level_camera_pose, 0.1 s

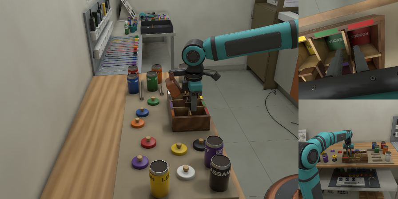R 149 535 937, 0 100 0, 2 0 -100, 24. Camera 1466, -2 47 88, 100 5 0
R537634484500600500502500400024

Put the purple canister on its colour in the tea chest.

R537633484
